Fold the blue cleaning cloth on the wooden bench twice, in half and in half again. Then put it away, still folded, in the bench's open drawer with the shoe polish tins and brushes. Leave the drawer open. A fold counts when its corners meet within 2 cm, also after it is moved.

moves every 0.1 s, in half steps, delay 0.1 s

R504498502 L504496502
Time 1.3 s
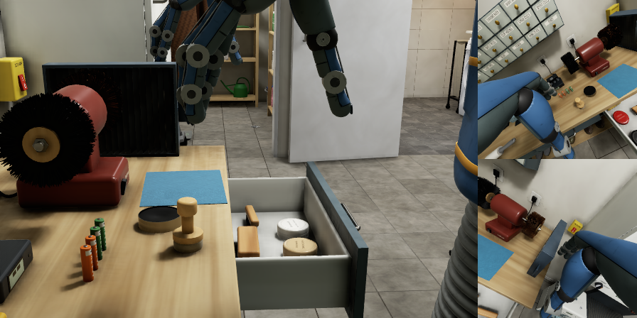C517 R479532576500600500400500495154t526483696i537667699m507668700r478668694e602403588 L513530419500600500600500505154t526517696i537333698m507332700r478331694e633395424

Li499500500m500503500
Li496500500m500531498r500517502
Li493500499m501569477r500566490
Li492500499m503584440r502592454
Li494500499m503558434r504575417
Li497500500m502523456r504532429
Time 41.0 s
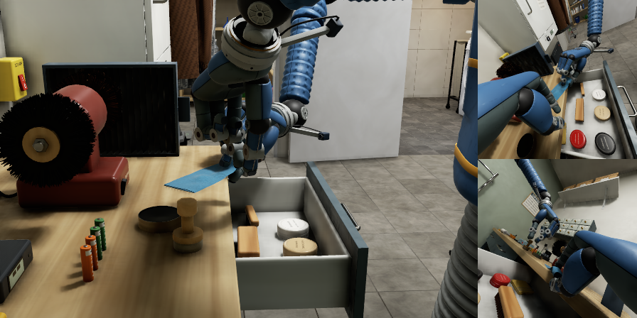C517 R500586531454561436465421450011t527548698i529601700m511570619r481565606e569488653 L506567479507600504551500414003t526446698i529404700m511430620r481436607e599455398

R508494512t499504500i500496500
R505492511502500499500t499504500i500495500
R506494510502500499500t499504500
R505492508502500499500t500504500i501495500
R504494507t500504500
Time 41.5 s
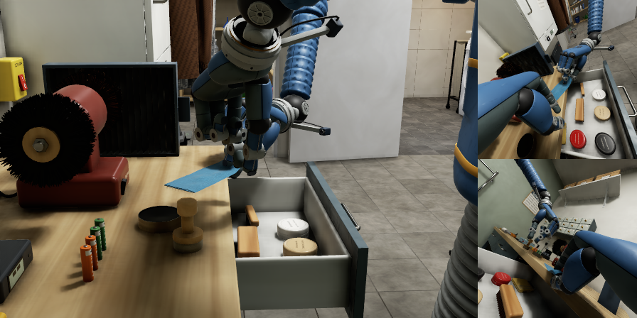C517 R501585533455563437463422449002t526554698i529594700m511570619r481565606e569485655 L506567479507600504551500414003t526446698i529404700m511430620r481436607e599455398

R504494507502500499500t500504500i501494500
R506494506t500504500i500495500
R505492504t500505500i500494500
Rt500505500i501494499
Rt500506499i501492498
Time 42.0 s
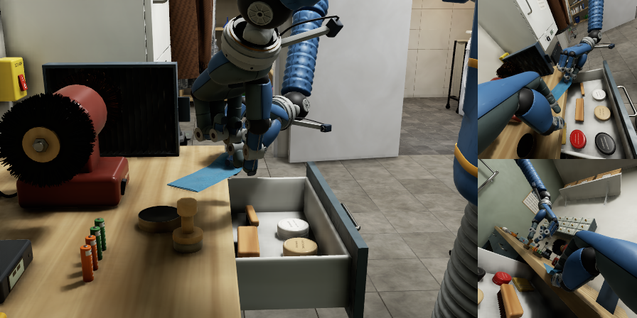C517 R502585534455564438462423448000t526559698i530588701m511570619r481565606e570483656 L506567479507600504551500414003t526446698i529404700m511430620r481436607e599455398

Rt501504499i501494499
Rt501508497i501491497m500500498r500500498
Rt501513496i502486496m500499495r500500495
Rt502516496i503486496m500499495
Rm500500495r500500495
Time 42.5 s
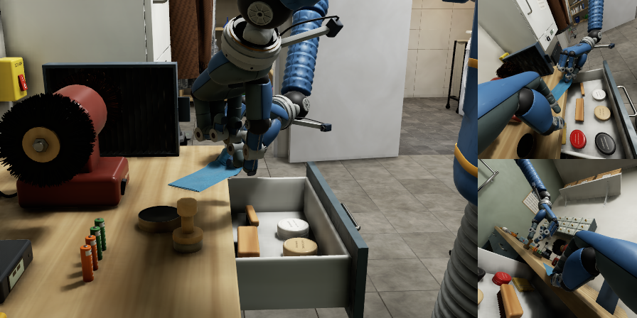C517 R502584534455564438462423448000t526557699i531583700m511570617r481565604e570483656 L506567479507600504551500414003t526446698i529404700m511430620r481436607e599455398

Ri502487496m500500495r500500495
Rt501516495m500500495r500501495
Rm500500495r500501496
Rm500500495r500501496
R502494503m500500495r500501496
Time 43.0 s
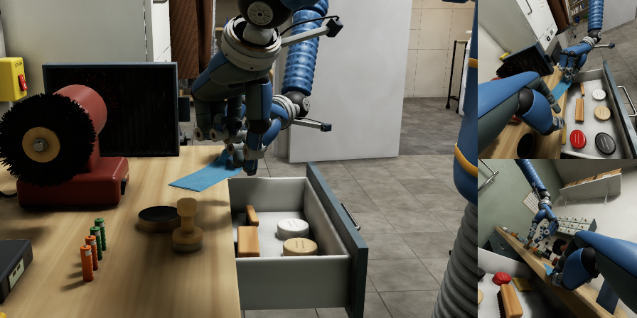C517 R502584534455564438462423448000t526559699i531584701m511569609r481566596e570483656 L506567479507600504551500414003t526446698i529404700m511430620r481436607e599455398

R500484500m500501496r500501496
R499472498502498499500m500501497r500502497
R496462490505496497500m500502498r500502498
R493460485510494494500m500502498
R487458475519492488500e496436472
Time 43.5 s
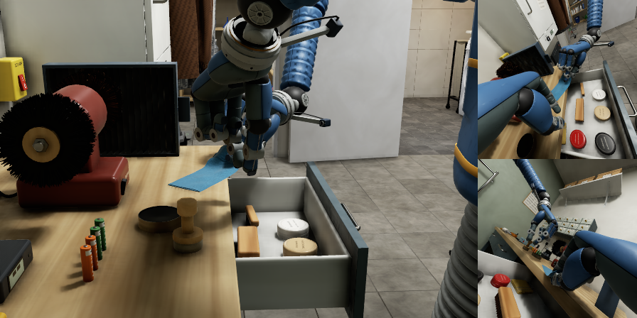C517 R501581533456565438462424447000t526559699i531584701m511571602r481568590e570480656 L506567479507600504551500414003t526446698i529404700m511430620r481436607e599455398

R481460470525490484500
R475460461530492481500
R473462458532494480500
R473464453533498481500
R474468455530500483500
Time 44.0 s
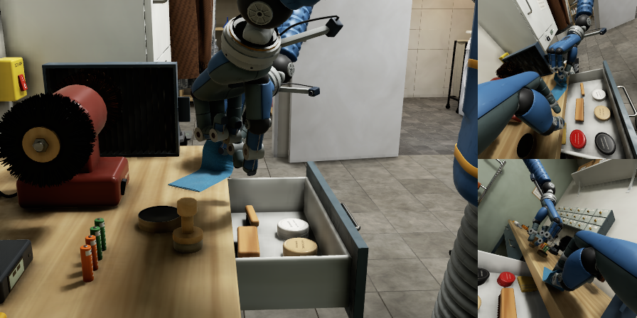C517 R497574526470581449458441431000t526559699i531584701m511572601r481569590e570461646 L506567479507600504551500414003t526446698i529404700m511430620r481436607e599455398

R485478469520502490500
hold
hold
R503496505
hold
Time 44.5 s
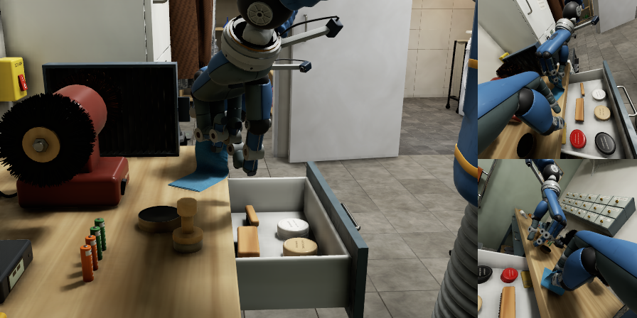C517 R493571521477589462453455424000t526558699i531584701m511572601r481569590e570451636 L506567479507600504551500414003t526446698i529404700m511430620r481436607e599455398

hold
R504498500
hold
hold
hold
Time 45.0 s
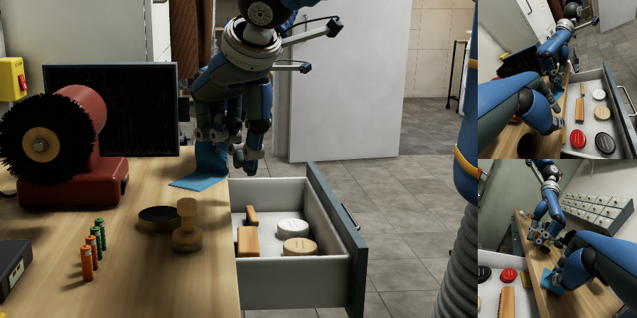C517 R493571521476589461453455424000t526558699i531584701m511572601r481569590e570451636 L506567479507600504551500414003t526446698i529404700m511430620r481436607e599455398

R494500483508498495500
R486504466517496489500e485516455
R480506458523496488500e483506425
R480506465521498489500e490488402
R480504472519500493500e497474376
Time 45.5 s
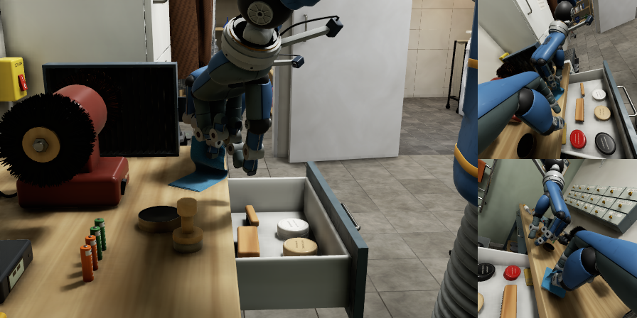C517 R491573515484594470453466419000t526558699i531584701m511572601r481569590e568451629 L506567479507600504551500414003t526446698i529404700m511430620r481436607e599455398

R482508476516502492500e507468354
R485512476516502492500e512476340
R487516480517502494500
R491518482517500494500
R493520485517500494500
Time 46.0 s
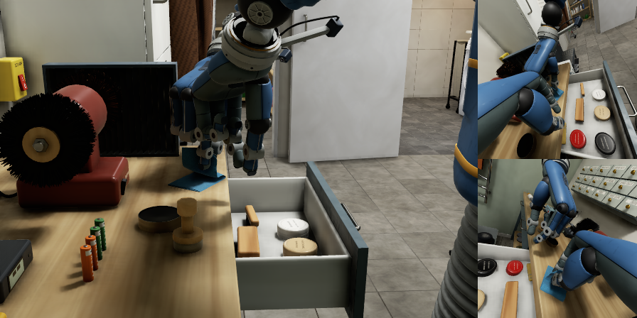C517 R487576510492598482451481415000t526558699i531584701m511572601r481569590e571444600 L506567479507600504551500414003t526446698i529404700m511430620r481436607e599454398

R494518487516502495500 L502496503
R496510490511502498500
hold
hold
hold
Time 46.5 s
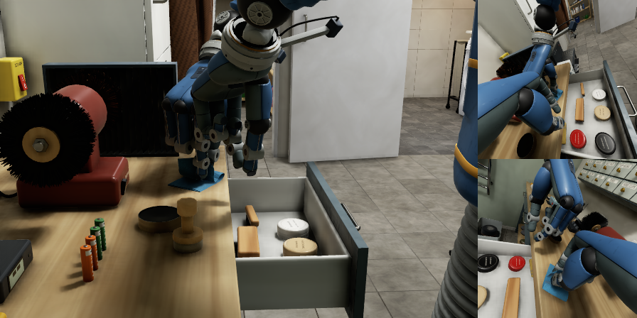C517 R485580508495599491450490414000t526558699i531584701m511572601r481569590e574445581 L506567479507600504551500414003t526446698i529404700m511430620r481436607e599454398

hold
hold
L503498501500502500500
R503498501t502514496i502489496m500499502r500500502 L507496500499512506500
R502498499t501509497i500495498m500499508r500498507 L510496501498522511500
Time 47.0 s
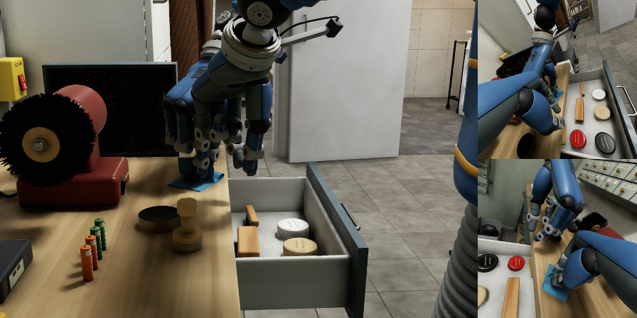C517 R485580508495599491450490414000t526558699i531584701m511572601r481569590e574445581 L506567479507600504550500414003t526446698i529404700m511430620r481436607e599455398

R501496497t501498499i499508500m500498513r500498508 L512494500495530515500
R500496496t501501499i500504499m500500510r500496511 L513496499495532515500
R498496497t501491500i498513499m500500509r500498510 L514498500495532515500e495536492
R497498495t500496500i499505500m500500507 L513498499495532515500e496538490
R497496495t500490500i498510500m500500503 L513498499495532515500
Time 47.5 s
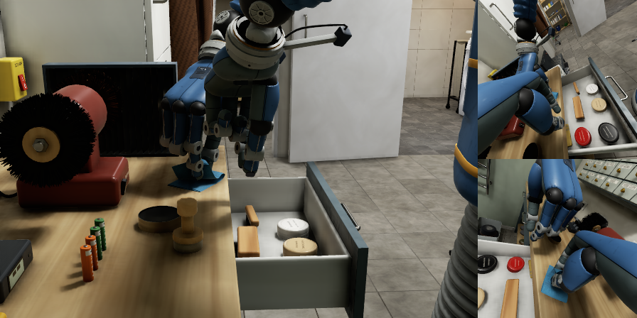C517 R485580507495599491450490414001t526555698i529595700m511570617r481564605e575445580 L508567479496600500528502404003t526446698i529404700m511430620r481436607e600458395

R498496494t500496500i499504500m500500501 L513496499495532515500
R498496494t500491500i499509500 L513496499497532514500
R497496492 L511496498498530515500
R493496485e493534478 L511498498500532514500
R489496479e492540479 L509500499501532516500
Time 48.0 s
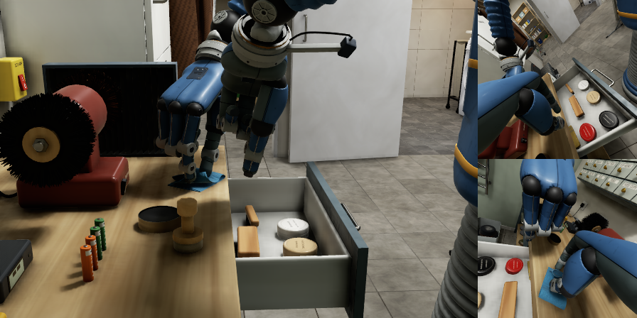C517 R483580504495599491450490414017t526545698i528605700m511570619r481565606e575447577 L509567478483598500503501400003t526446698i529404700m511430620r481436607e602462392

R487492475e493540478 L506498498502532515500
R489488479e496536479 L506498498504532514500
R493472485e500520478 L506498498504532514500
R497456495e508502479 L506496498504532514500
R508444516 L504498500504532514500
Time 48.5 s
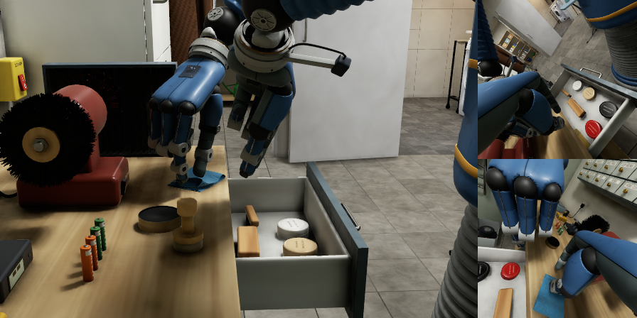C517 R480577499495599491450490414018t526544698i528605700m511570619r481565606e575450574 L509567477471595509476502403003t526446698i529404700m511430620r481436607e603469389

R520442542 L506498501504532514500
R531444571 L504500502501530513500
R537448592 L503498505501526513500
R543450605e509442570 L502498511501518509500
R544452610e511446573 L502498515500512504500
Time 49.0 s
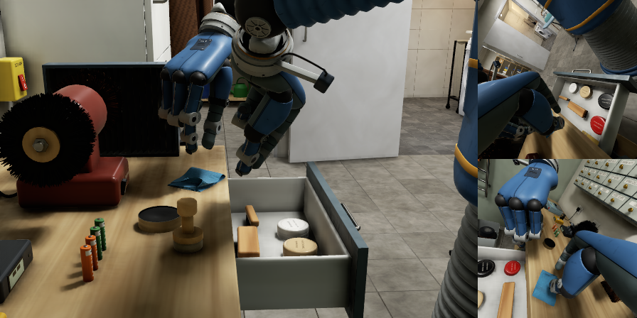C517 R485565511493599491450489414018t526544698i528606700m511570619r481565606e579435581 L510567478464591520453500412003t526446698i529404700m511430620r481436607e603474388

R546452610e515450569 L500498519
R546456610500500496500e519454564 L500498519
R547462612500502496500e521460570 L498496520
R546468613499506498500e520466580 L500496522
R545476616497510499500 L501496523501500502500
